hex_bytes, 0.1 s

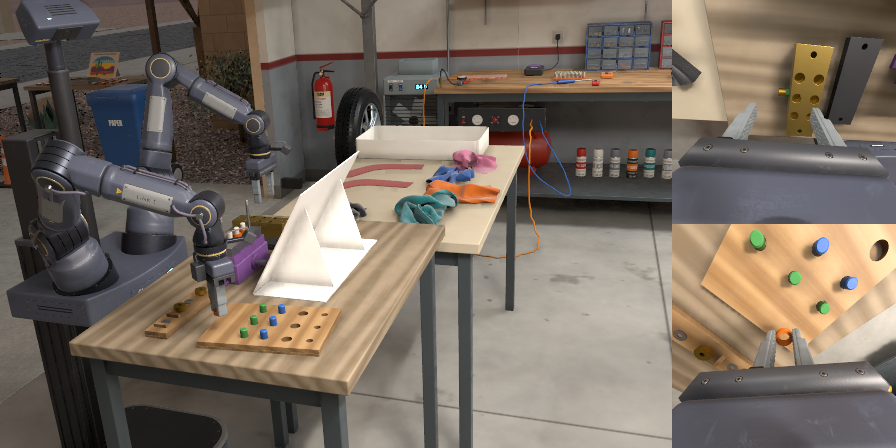R -296 655 1383, 0 100 0, 54 0 -84, 22. L -259 611 2070, 0 100 0, -37 0 -93, 74. Base. Camera 723, -2 33 94, 100 6 0

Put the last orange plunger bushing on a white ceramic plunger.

8C773176C800800800FFF80080080080080080053F800800800
